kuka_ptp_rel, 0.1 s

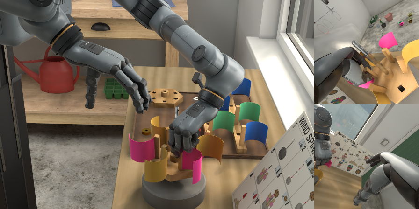R joints 53 123 -59 134 -108 30 -131, 466 -295 379, 22 1 -98, 97 6 22, 96, tips 17 -13 122, 29 106 123, 6 107 125, -18 107 121. L joints 57 12 -52 60 90 -76 -75, 544 -93 157, -2 -6 -100, 48 88 -6, 2, tips 16 -33 123, 24 -58 125, 6 -45 63, -14 -43 56. Torso joints 780. Base. Camera 828 -1047 812, -31 83 -47, 93 36 2

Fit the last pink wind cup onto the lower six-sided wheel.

R: PTP_REL {A1 -0.01, A2 0.05, A3 -0.03, A4 -0.01, A5 0.04, A6 -0.07, A7 -0.05}
L: GRIP(3.9)
L: SET_thumb({thumb_x -0.4, thumb_y 2.1, thumb_z 0.2})
L: SET_index({index_x 0.1, index_y -2.1, index_z 0.4})
